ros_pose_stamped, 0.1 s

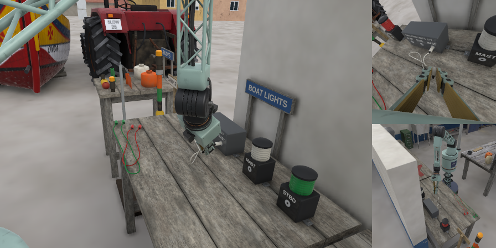R 521 -650 98, 48 -41 -78, -87 -35 -35, 14. Camera -251 -225 599, 83 -36 -42, -39 -92 3
pose: {position: {x: 0.5213, y: -0.6496, z: 0.0980}, orientation: {x: 0.751, y: -0.570, z: 0.334, w: 0.019}}
gripper: {position: 0.0145}

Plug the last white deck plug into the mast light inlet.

pose: {position: {x: 0.4638, y: -0.6553, z: 0.0910}, orientation: {x: 0.717, y: -0.625, z: 0.297, w: 0.083}}
gripper: {position: 0.0000}
